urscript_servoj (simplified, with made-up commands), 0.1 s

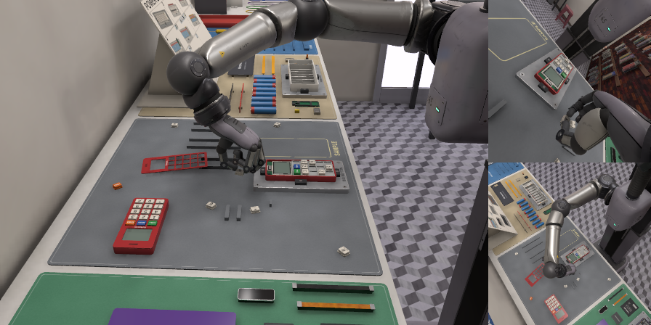R joints 96 5 74 60 134 94 59, 466 64 44, 7 4 -100, -98 16 -7, 3, tips 15 27 90, 15 50 92, 6 36 57, -8 35 50. Torso joints 726. Base. Camera 417 764 473, 5 -86 -50, -100 -6 -1
servoj([1.6832, 0.0953, 1.2921, 1.0439, 2.3329, 1.6448, 1.0288])
rq_move(244)
set_thumb([0.015, 0.027, 0.090])
set_index([0.015, 0.050, 0.092])
set_middle([0.006, 0.036, 0.057])
set_ring([-0.008, 0.035, 0.050])
set_torso([0.726])
set_base([0.000, 0.000, 0.0000])

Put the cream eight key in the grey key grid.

servoj([1.7206, 0.1315, 1.2890, 1.2622, 2.2360, 1.7245, 0.7602])
rq_move(255)
set_thumb([0.015, 0.030, 0.089])
set_index([0.016, 0.047, 0.090])
set_middle([0.006, 0.036, 0.058])
set_ring([-0.008, 0.035, 0.051])
